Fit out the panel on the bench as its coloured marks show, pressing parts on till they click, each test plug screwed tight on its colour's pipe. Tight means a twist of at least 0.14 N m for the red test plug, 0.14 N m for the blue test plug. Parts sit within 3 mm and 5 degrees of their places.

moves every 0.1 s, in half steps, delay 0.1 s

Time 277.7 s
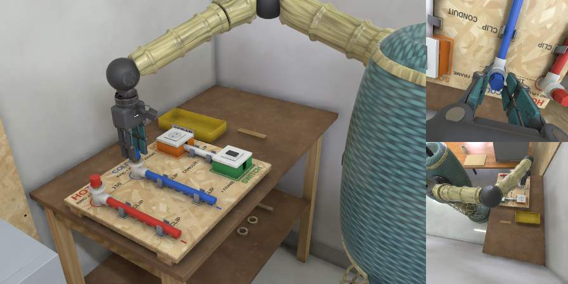C530 R440650508500600499442499419022e540558566

R502500499501504502500
R500504500501516502500
R500506500500534500490e500500500
R500508500500564500500
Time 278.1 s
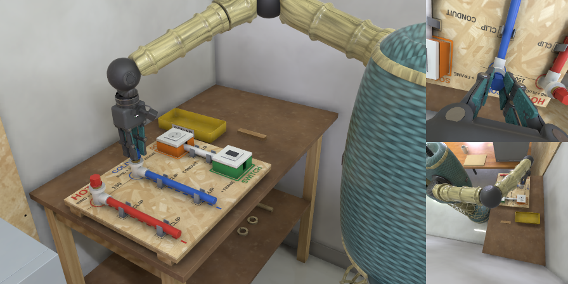C530 R440650508499600499437498422022e540557566

R500506500500590500500e499480491
R500506500500602500500
R500506500500606500500e495476486
R500506500500606500500
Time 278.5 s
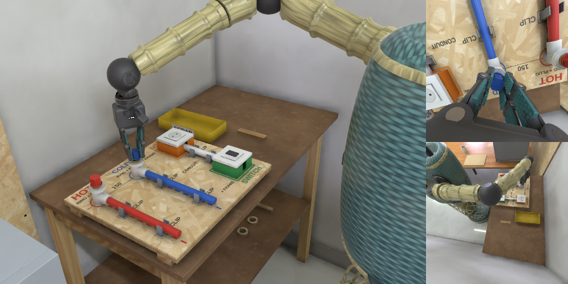C530 R440650508499600499405499470021e540553564

R500506500500606500500e496474483
R500506500500606500500
R500506500500606500500e496472481
R500506500500606500500
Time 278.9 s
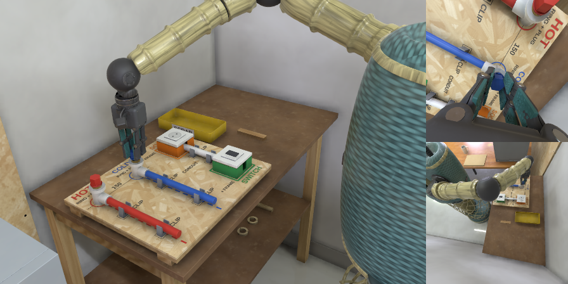C530 R440650508499600499412500547021e539547560

R500504500500606500500e495468476
R500504500500606500500
R500504500500606500500e493468473
R500504500500606500500
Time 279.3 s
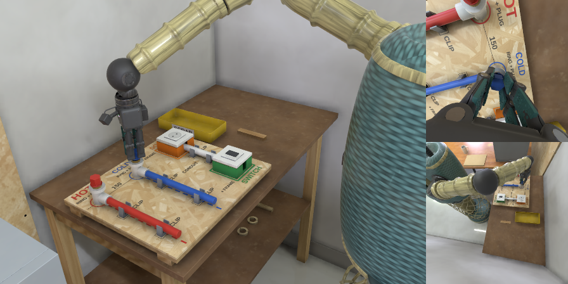C530 R440650508499600499470501596021e538540555

R500504500500604500500e494466467
R500504500500606500500
R500502500500604500500e492464461
R500502500500604500500
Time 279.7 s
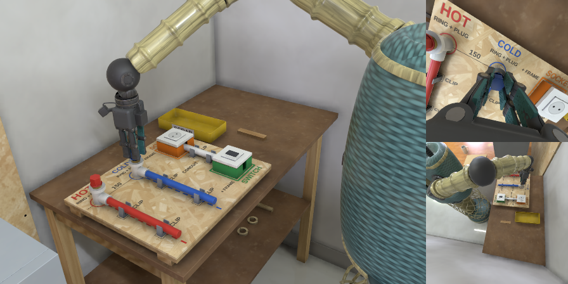C530 R440650508500600499547501588021e537532548

R500502500500604500500e492462454
R500502500500606500500
R500502500500606500500e490464448
R500502500500604500500
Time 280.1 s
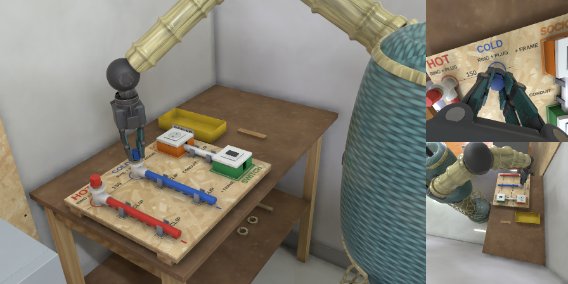C530 R440650508500600499598500520021e534522535

R500500500500604500500e490468441
R499500498500604500500
R499500498500604500500e489472436
R499500498500604500500
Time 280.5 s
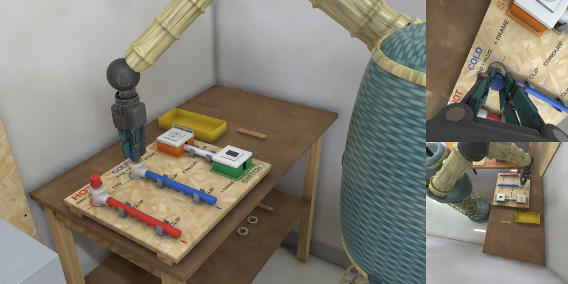C530 R440651508500600498588499453021e532517525

R499500498500598500500e489478436
R499498498500560500500
R499498498500520500500
hold
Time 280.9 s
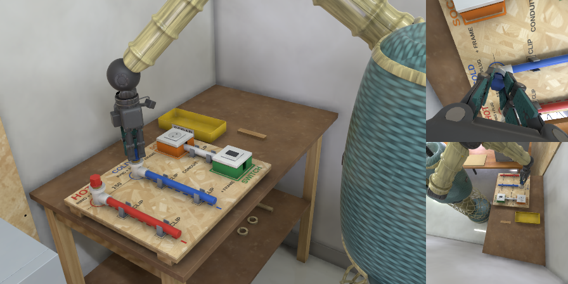C530 R440651508500600499541499409021e530513513

hold
R499498498500500500515
hold
hold
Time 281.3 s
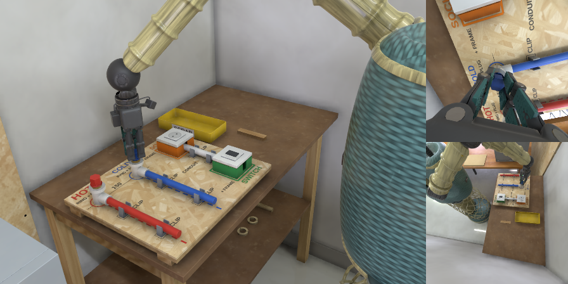C530 R440651508500600499540499408023e530513513

hold
R500500500500490500500
R500496500500476500500
R500496500500452500500
